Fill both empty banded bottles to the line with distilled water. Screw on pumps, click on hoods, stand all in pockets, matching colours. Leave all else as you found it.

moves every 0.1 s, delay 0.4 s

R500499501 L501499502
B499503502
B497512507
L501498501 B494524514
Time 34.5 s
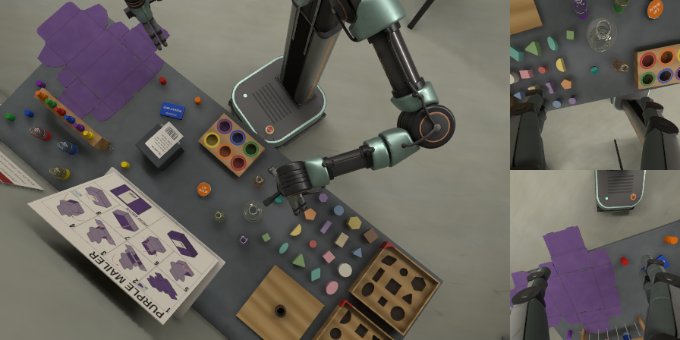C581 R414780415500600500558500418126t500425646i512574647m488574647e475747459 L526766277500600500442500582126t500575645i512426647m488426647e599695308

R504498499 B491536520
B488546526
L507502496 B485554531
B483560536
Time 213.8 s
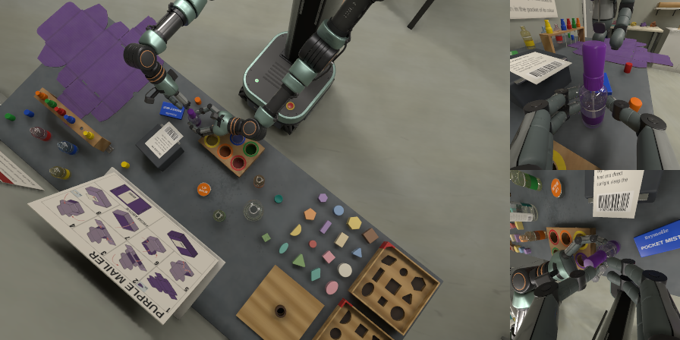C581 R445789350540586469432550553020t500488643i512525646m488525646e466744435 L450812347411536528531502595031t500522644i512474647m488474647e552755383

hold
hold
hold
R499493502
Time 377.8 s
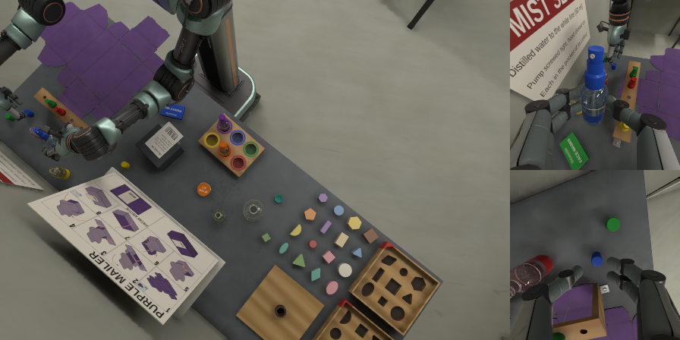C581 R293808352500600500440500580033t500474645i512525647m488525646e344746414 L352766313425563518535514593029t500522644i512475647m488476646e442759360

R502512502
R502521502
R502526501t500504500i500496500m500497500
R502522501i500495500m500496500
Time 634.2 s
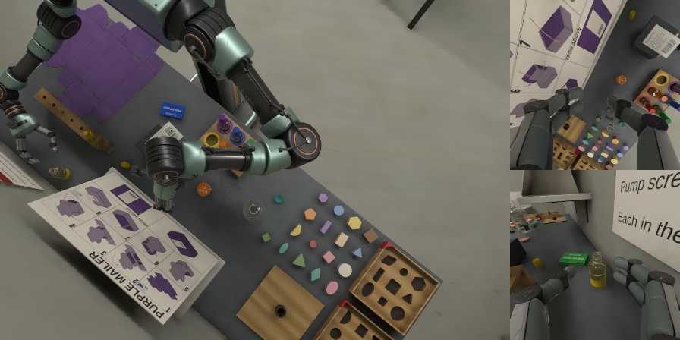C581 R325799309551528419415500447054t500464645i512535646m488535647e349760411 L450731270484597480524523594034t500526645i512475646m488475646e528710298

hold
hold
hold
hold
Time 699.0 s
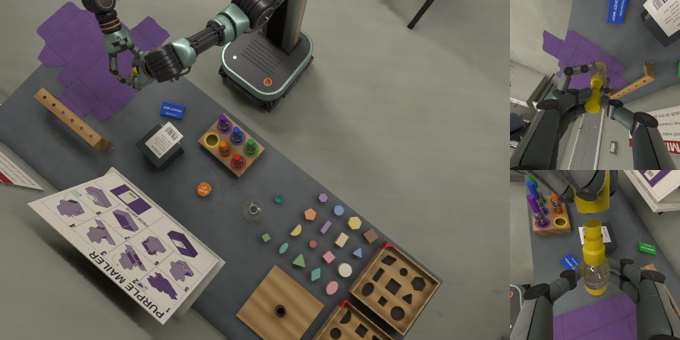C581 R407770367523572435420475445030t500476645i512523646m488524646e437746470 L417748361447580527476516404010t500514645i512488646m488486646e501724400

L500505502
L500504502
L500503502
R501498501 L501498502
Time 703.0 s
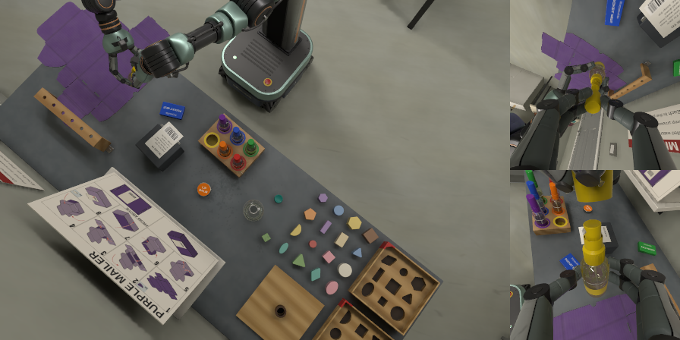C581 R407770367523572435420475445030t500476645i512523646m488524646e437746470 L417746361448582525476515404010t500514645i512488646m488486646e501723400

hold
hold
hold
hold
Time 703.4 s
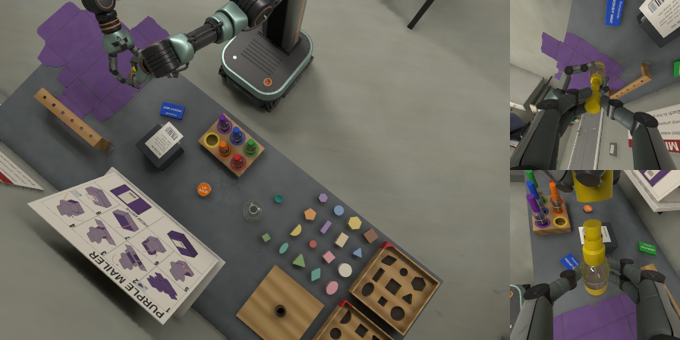C581 R407770367523572435420475445030t500476645i512523646m488524646e437746470 L417746361448582525476515404010t500514645i512488646m488486646e501723400

hold
L501500502
L500502502
L500504502
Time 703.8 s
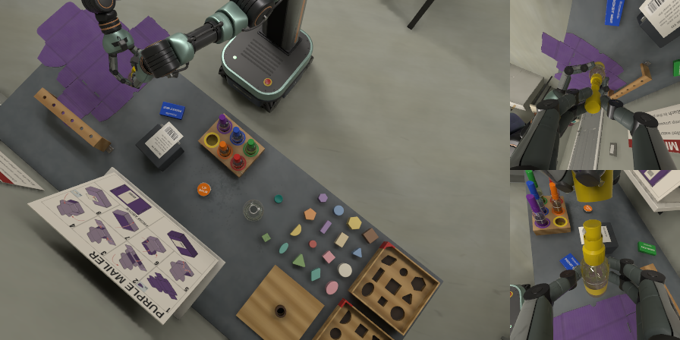C581 R407770367523572435420475445030t500476645i512523646m488524646e437746470 L417746361448582525476515404010t500514645i512488646m488486646e501723400

L499504503499500500500
L499504503
L499503503
L500503502
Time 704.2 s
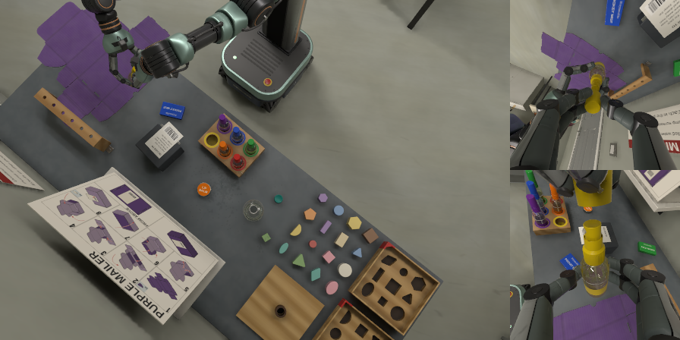C581 R407770367523572435420475445030t500476645i512523646m488524646e437746470 L417747361448582525476515404010t500514645i512488646m488486646e501723401

L500504502
L499504502
L499504503
L499503503
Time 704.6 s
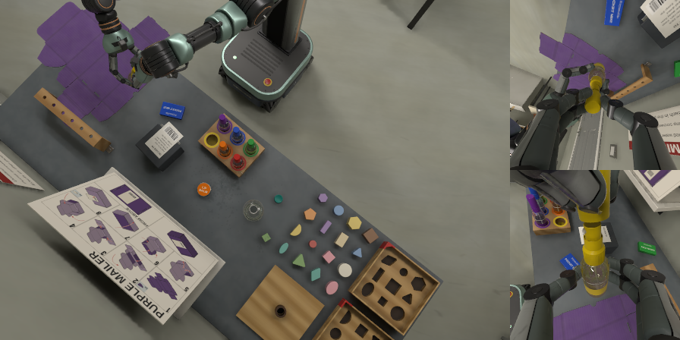C581 R407770367523572435420475445030t500476645i512523646m488524646e437746470 L416749362448582525476514404010t500514645i512488646m488486646e501724402

R501498501 L502498501
L502497501
hold
hold
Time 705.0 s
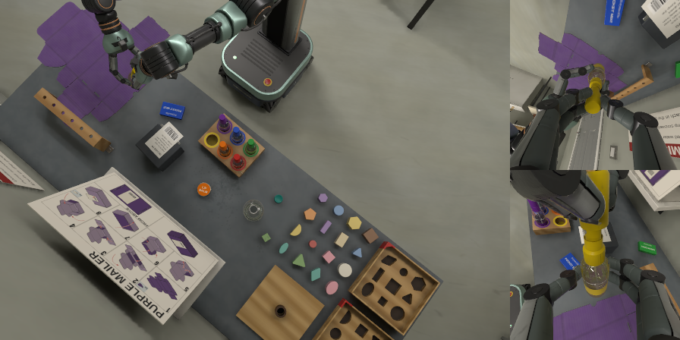C581 R406771367523572435420476445030t500476645i512523646m488524646e437746470 L415751362448582525476514404010t500514645i512488646m488486646e500724402

hold
hold
hold
hold
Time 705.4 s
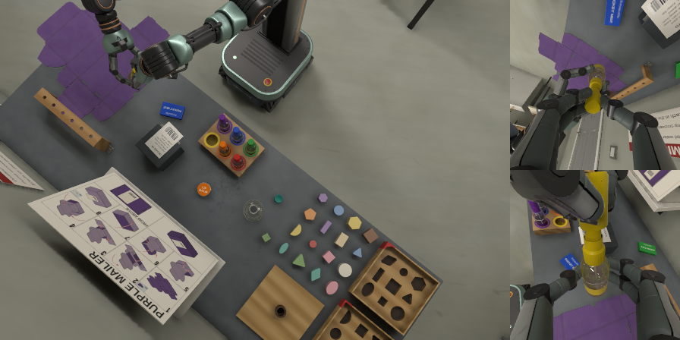C581 R406770367523572434420475445030t500476645i512523646m488524646e437746470 L416750362448582525476514404010t500514645i512488646m488486646e501724402

L503494501
L505490500
L506488499
L505490499
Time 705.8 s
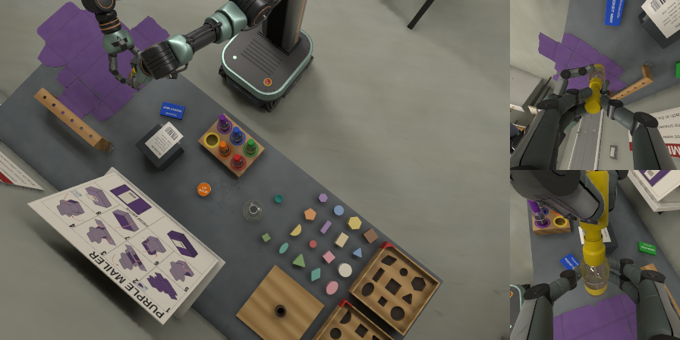C581 R406770367523572434420475445030t500476645i512523646m488524646e437746470 L416750362448582525476514404010t500514645i512488646m488486646e501724402

L504493500
hold
hold
hold
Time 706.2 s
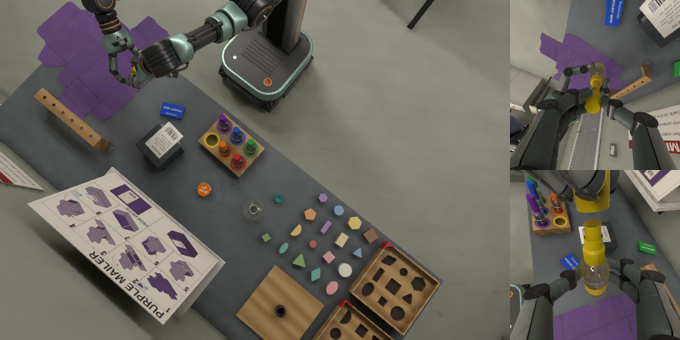C581 R406771367523572435420475445030t500476645i512523646m488524646e437746470 L417747361448582525476514404010t500514645i512488646m488486646e501724401

hold
hold
hold
hold
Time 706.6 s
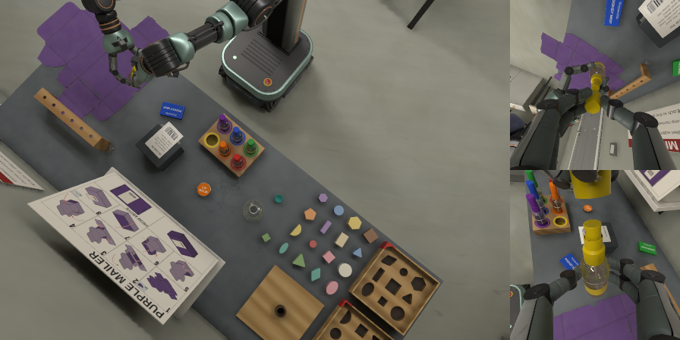C581 R406771367523572435420475445030t500476645i512523646m488524646e437746470 L417746361448582525476514404010t500514645i512488646m488486646e501724401

hold
hold
hold
hold
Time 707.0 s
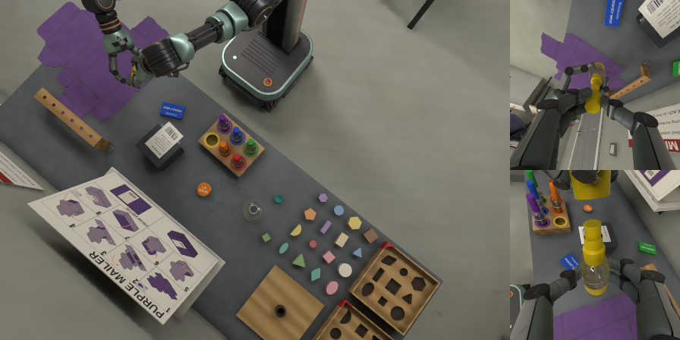C581 R406771367523572435420475445030t500476645i512523646m488524646e437746470 L417746361448582525476514404010t500514645i512488646m488486646e501724401

hold
hold
hold
hold
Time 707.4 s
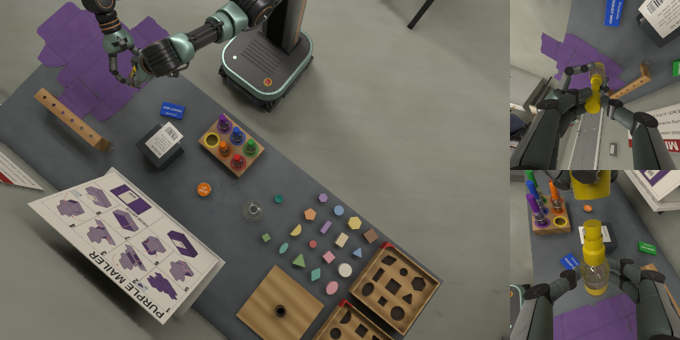C581 R406771367523572435420475445030t500476645i512523646m488524646e437746470 L417746361448582525476514404010t500514645i512488646m488486646e501724401

hold
hold
hold
hold
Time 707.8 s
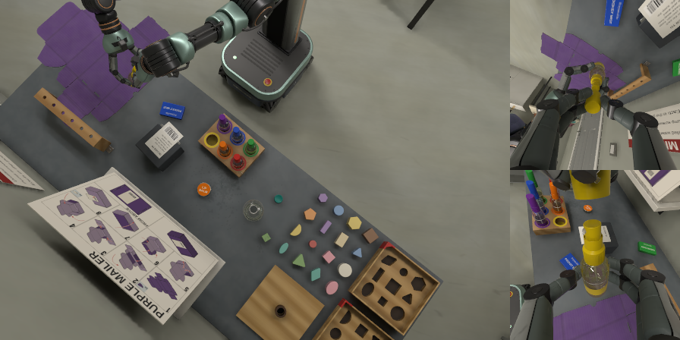C581 R406771367523572435420475445030t500476645i512523646m488524646e437746470 L417746361448582525476514404010t500514645i512488646m488486646e501724401

hold
hold
hold
hold
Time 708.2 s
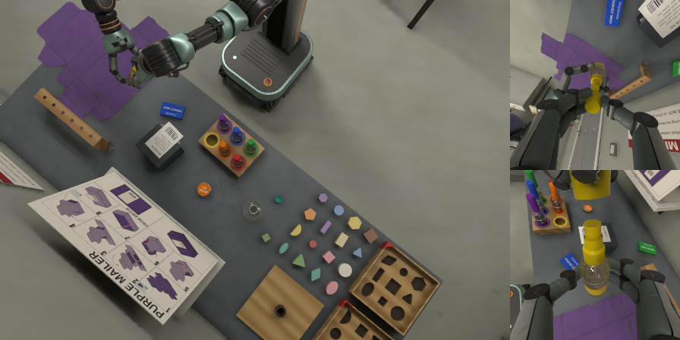C581 R406771367523572435420475445030t500476645i512523646m488524646e437746470 L417746361448582525476514404010t500514645i512488646m488486646e501724401

hold
hold
hold
hold
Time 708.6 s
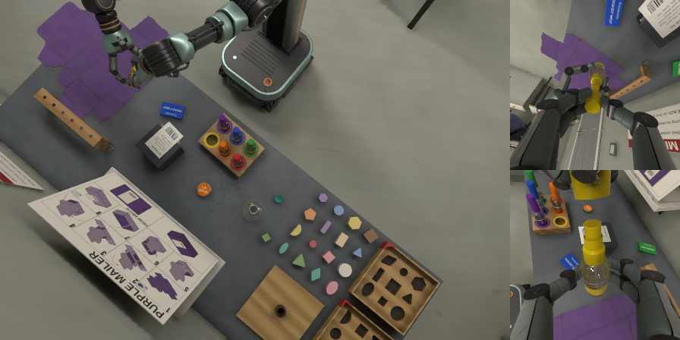C581 R406771367523572435420475445030t500476645i512523646m488524646e437746470 L417746361448582525476514404010t500514645i512488646m488486646e501724401

L500500502
L499501502
L499502503499500500500
L498502503
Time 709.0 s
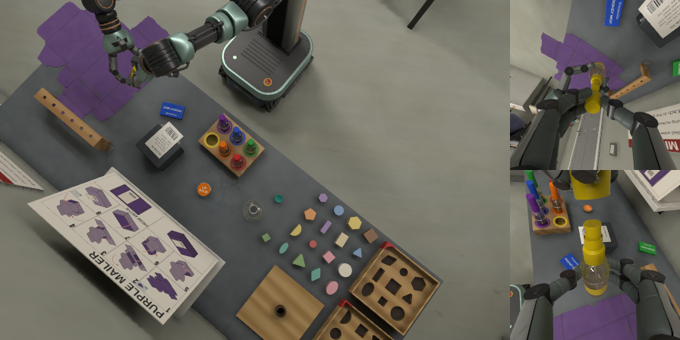C581 R406771367523572435420475445030t500476645i512523646m488524646e437746470 L417746361448582525476514404010t500514645i512488646m488486646e501724401

L498503503499499499500
L498503503
L498503503
L498504502
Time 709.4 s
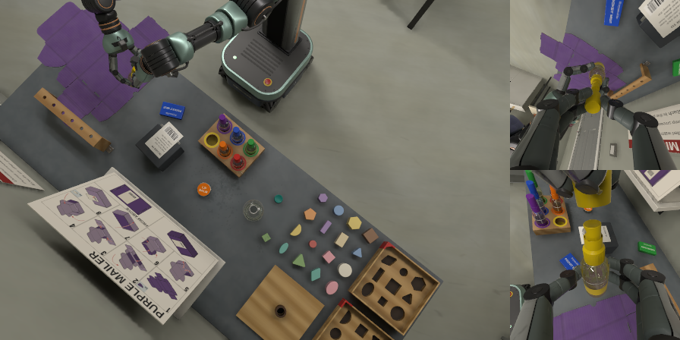C581 R406771367523572435420475445030t500476645i512523646m488524646e437746470 L416747362448582524476513404010t500514645i512488646m488486646e501724401

L499504502
L500504502
L500503502
L499503502
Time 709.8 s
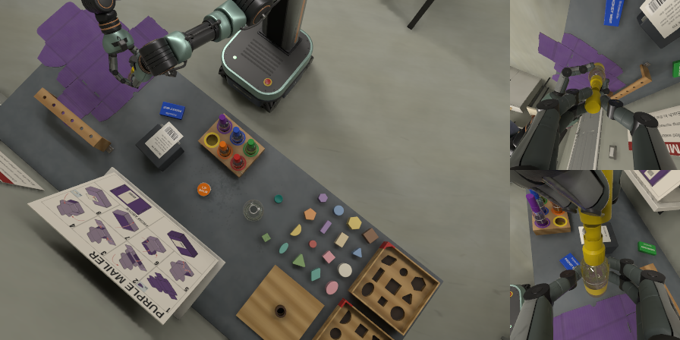C581 R406771367523572435420475445030t500476645i512523646m488524646e437746470 L415749362449583523477513404010t500514645i512488646m488486646e500724402

R501498501 L501498501
hold
L502498501
hold
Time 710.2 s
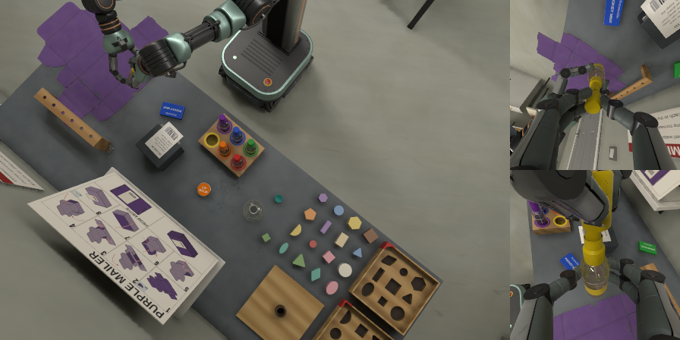C581 R406771367523572435420476445030t500476645i512523646m488524646e437746470 L415751362449583523477513404010t500514645i512488646m488486646e500724402

hold
hold
hold
hold
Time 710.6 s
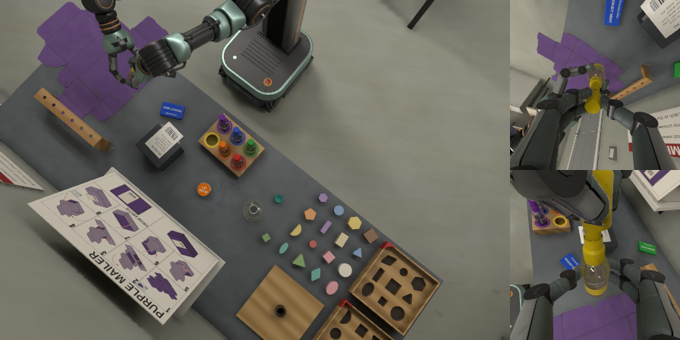C581 R406771367523572435420475445030t500476645i512523646m488524646e437746470 L415750362449583523477513404010t500514645i512488646m488486646e500724402

L503495501
L504491501
L505488500
L505489500
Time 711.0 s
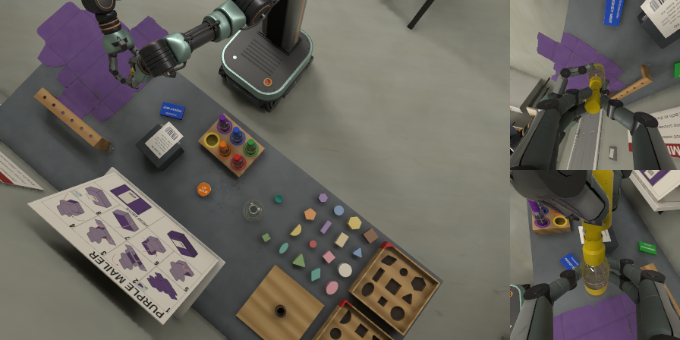C581 R406771367523572435420475445030t500476645i512523646m488524646e437746470 L415750362449583523477513404010t500514645i512488646m488486646e500724402

L504493500
hold
hold
hold
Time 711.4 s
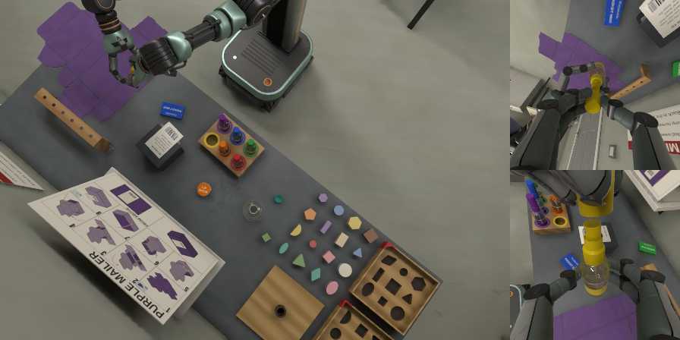C581 R406771367523572435420475445030t500476645i512523646m488524646e437746470 L416747362449583523477513404010t500514645i512488646m488486646e500723402

hold
hold
hold
hold
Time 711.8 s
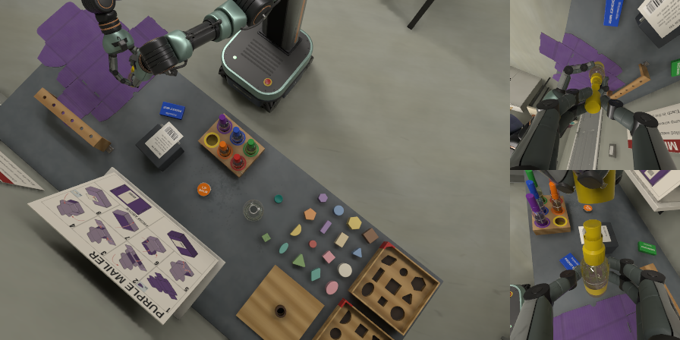C581 R406771367523572435420475445030t500476645i512523646m488524646e437746470 L416746362449583523477513404010t500514645i512488646m488486646e500723401

hold
hold
hold
hold
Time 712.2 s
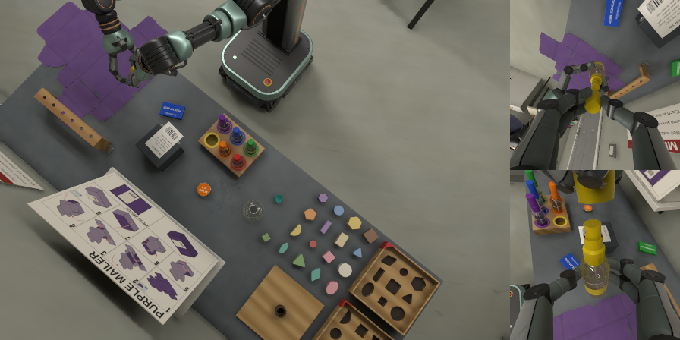C581 R406771367523572435420475445030t500476645i512523646m488524646e437746470 L416746362449583523477513404010t500514645i512488646m488486646e500723401

hold
hold
hold
hold
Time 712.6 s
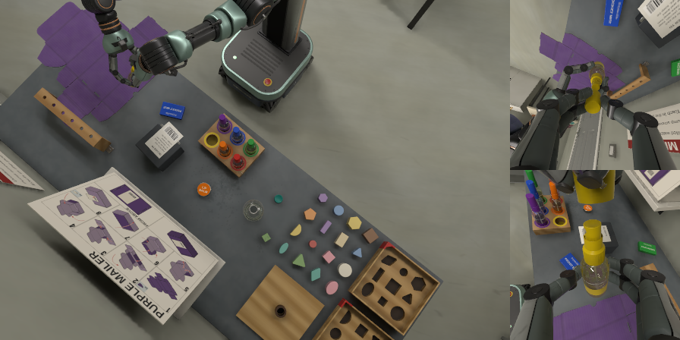C581 R406771367523572435420475445030t500476645i512523646m488524646e437746470 L416746362449583523477513404010t500514645i512488646m488486646e500723401

hold
hold
hold
hold
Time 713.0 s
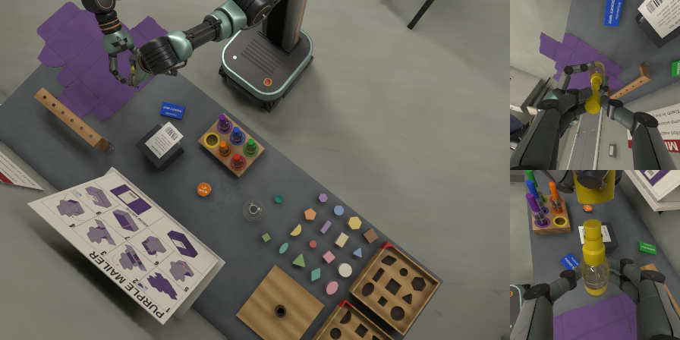C581 R406771367523572435420475445030t500476645i512523646m488524646e437746470 L416746362449583523477513404010t500514645i512488646m488486646e500723401

hold
hold
hold
hold
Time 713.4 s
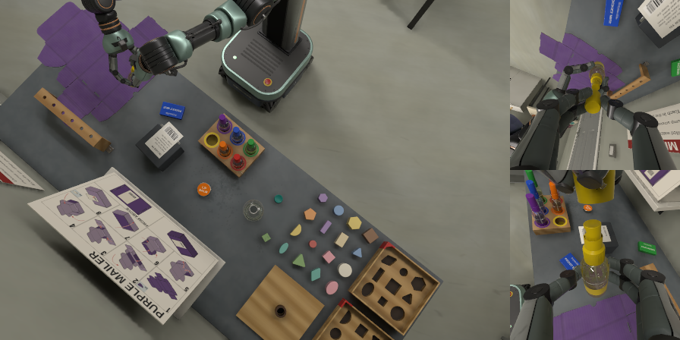C581 R406771367523572435420475445030t500476645i512523646m488524646e437746470 L416746362449583523477513404010t500514645i512488646m488486646e500723401

hold
hold
hold
hold
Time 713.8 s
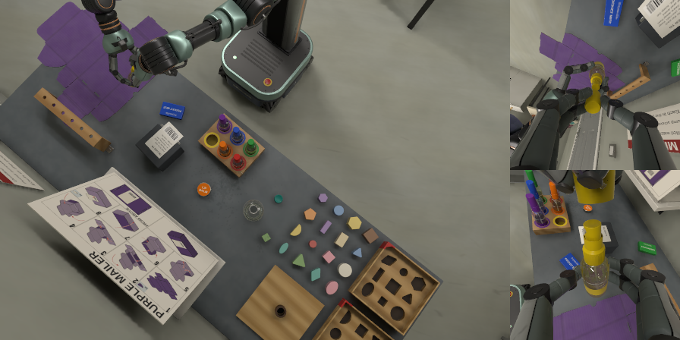C581 R406771367523572435420475445030t500476645i512523646m488524646e437746470 L416746362449583523477513404010t500514645i512488646m488486646e500723401

hold
L501500502
L501502502500500499500
L500503502500501498500
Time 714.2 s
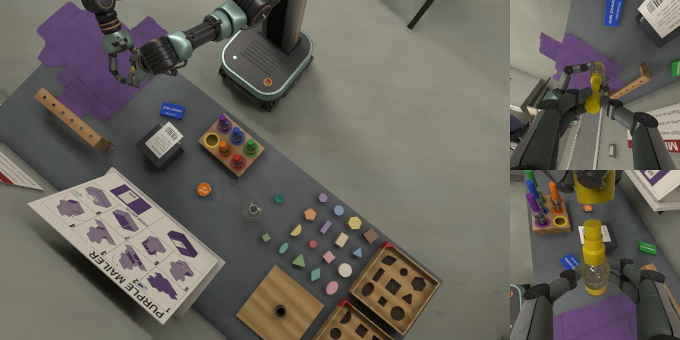C581 R406771367523572435420475445030t500476645i512523646m488524646e437746470 L416746362449583523477513404010t500514645i512488646m488486646e500723401

L500503502499501498500
L500504503
L500504503500500499500
L500504502
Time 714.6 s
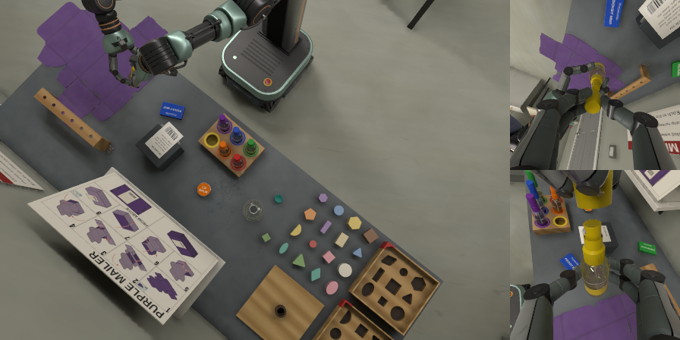C581 R406771367523572435420475445030t500476645i512523646m488524646e437746470 L416747362450583524477514404010t500514645i512488646m488486646e500723401

L500504502
L499504502
L499504502
L499503502
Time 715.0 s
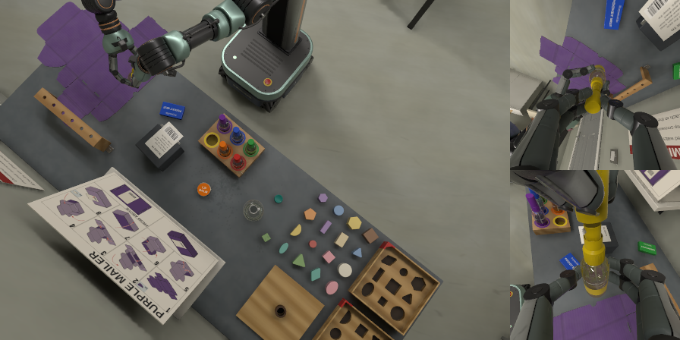C581 R406771367523572435420475445030t500476645i512523646m488524646e437746470 L416749362452584524477514404010t500514645i512488646m488486646e499722402

R501498501 L502498502
hold
L502498501
hold
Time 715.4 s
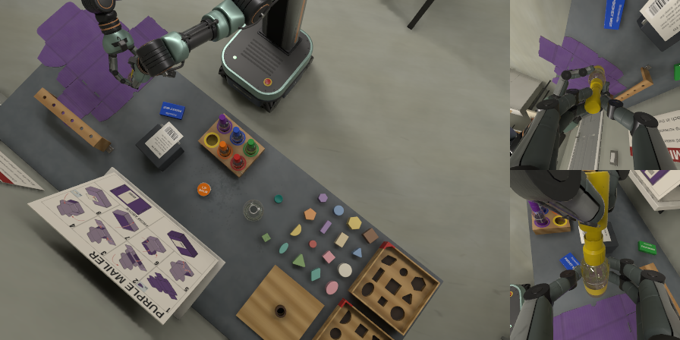C581 R406771367523572435420476445030t500476645i512523646m488524646e437746470 L415751362452584524477514404010t500514645i512488646m488486646e499723402

hold
hold
hold
hold
